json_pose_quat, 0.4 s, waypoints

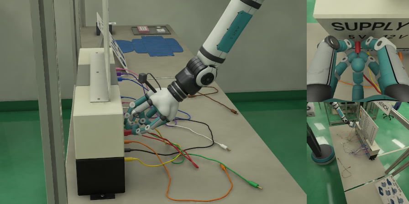R 792 -198 180, 76 0 -65, -53 -58 -61, 21, tips 0 -25 147, 23 -7 147, 4 8 145, 13 -17 93, -10 0 145. Base. Camera 893 1022 716, -12 -93 -35, -99 13 0
{"arm": {"position": [0.792, -0.198, 0.180], "rotation": [0.189, -0.809, 0.415, -0.371], "gripper": 0.021, "thumb": [0.000, -0.025, 0.147], "index": [0.023, -0.007, 0.147], "middle": [0.004, 0.008, 0.145], "ring": [0.013, -0.017, 0.093], "little": [-0.010, 0.000, 0.145]}, "base": [0.000, 0.000, 0.000]}

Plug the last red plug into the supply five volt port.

{"arm": {"position": [0.797, -0.197, 0.181], "rotation": [0.190, -0.809, 0.414, -0.372], "gripper": 0.006, "thumb": [0.000, -0.024, 0.146], "middle": [-0.001, -0.002, 0.138], "ring": [0.013, -0.017, 0.094], "little": [0.003, 0.001, 0.137]}}
